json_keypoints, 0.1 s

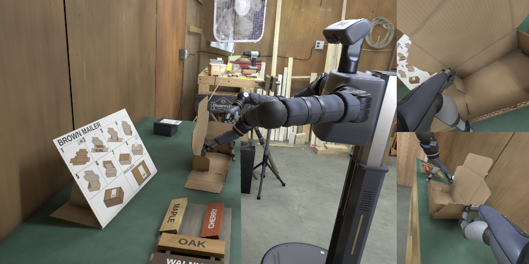R 512 -232 101, 2 37 -93, 58 75 31, 0, tips 33 78 94, 29 110 122, 5 40 64, -10 38 59, -22 37 55. L 515 106 71, 2 0 -100, -99 -13 -2, 96, tips 5 8 123, 21 -129 107, 3 -123 111, -12 -131 105, -30 -124 84. Base. Camera 417 1315 579, 16 -94 -31, -98 -19 6
{"right": {"points": [509.6, -275.7, 212.6, 506.5, -239.3, 97.9, 518.1, -224.2, 104.1], "thumb": [33.1, 77.9, 93.9], "index": [29.0, 109.5, 121.7], "middle": [5.2, 40.1, 63.5], "ring": [-9.7, 37.9, 59.1], "little": [-21.9, 37.2, 54.9]}, "left": {"points": [511.9, 105.4, 191.4, 457.3, 98.6, 70.0, 572.3, 113.3, 72.9], "thumb": [4.5, 7.8, 122.9], "index": [20.9, -129.4, 106.8], "middle": [3.4, -123.4, 111.0], "ring": [-12.5, -130.6, 104.6], "little": [-30.4, -124.2, 84.4]}, "base": [0.0, 0.0, 0.000]}

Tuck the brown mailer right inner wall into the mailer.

{"right": {"points": [510.4, -271.1, 213.8, 507.2, -234.6, 99.1, 518.8, -219.6, 105.3], "thumb": [33.1, 77.8, 94.1], "index": [29.2, 109.9, 121.5], "middle": [5.2, 39.8, 63.9], "ring": [-9.7, 37.9, 59.0], "little": [-21.5, 37.3, 55.1]}, "left": {"points": [515.5, 106.9, 187.1, 458.2, 99.7, 67.1, 573.2, 114.4, 67.2], "thumb": [3.8, 6.9, 123.1], "index": [20.9, -129.4, 106.7], "middle": [4.4, -121.9, 112.4], "ring": [-12.4, -130.6, 104.5], "little": [-30.3, -124.7, 83.5]}}
